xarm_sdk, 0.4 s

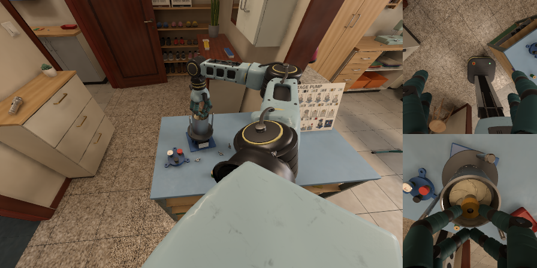R 379 -502 237, -16 7 -99, -43 -91 0, 19, tips 18 -17 131, 19 19 131, -19 6 127, -19 -6 127. L 440 182 560, 0 0 -100, 0 -100 0, 112, tips 19 66 131, 19 -66 131, -19 -66 131, -19 66 131. Base. Head -57 50. Camera 95 -66 697, 35 -54 -77, -83 -55 0
right.set_servo_cartesian([379.2, -502.1, 237.0, -180.0, 9.9, -25.2])
right.set_gripper_position(148)
right.move_thumb(18.0, -17.1, 130.9)
right.move_index(18.6, 18.6, 131.1)
right.move_middle(-18.6, 6.1, 127.2)
right.move_ring(-18.6, -6.4, 127.2)
left.set_servo_cartesian([440.2, 181.7, 560.1, -180.0, 0.1, 0.0])
left.set_gripper_position(850)
left.move_thumb(18.6, 66.1, 131.0)
left.move_index(18.6, -66.1, 131.0)
left.move_middle(-18.6, -66.1, 131.0)
left.move_ring(-18.6, 66.1, 131.0)
base.move(0.0, 0.0, 0.0)
head.move(-56.6, 49.8)

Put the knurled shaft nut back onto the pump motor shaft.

right.set_servo_cartesian([384.5, -495.5, 237.0, -180.0, 9.9, -53.7])
right.set_gripper_position(34)
right.move_thumb(18.1, -6.8, 127.6)
right.move_index(18.6, -0.2, 124.1)
right.move_middle(-18.6, 0.9, 124.9)
right.move_ring(-18.6, -1.8, 124.7)
left.set_servo_cartesian([440.3, 181.5, 560.2, -179.9, 0.1, 0.0])
base.move(0.1, -0.1, 0.0)
